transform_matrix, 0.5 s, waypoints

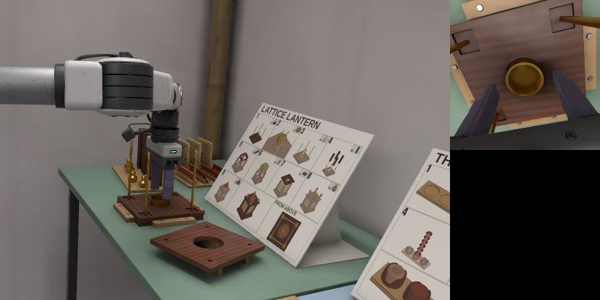R 741 289 57, 0 0 -100, -19 98 0, 66. Base. Camera 494 -835 420, 33 92 -22, 94 -32 9
matrix: -0.982 -0.187 0.000 0.741 -0.187 0.982 0.003 0.289 -0.001 0.003 -1.000 0.057; gripper: 0.066
base: 0.000 0.000 0.000

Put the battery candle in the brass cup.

matrix: -1.000 -0.023 0.004 0.746 -0.023 1.000 0.004 0.242 -0.004 0.004 -1.000 0.152
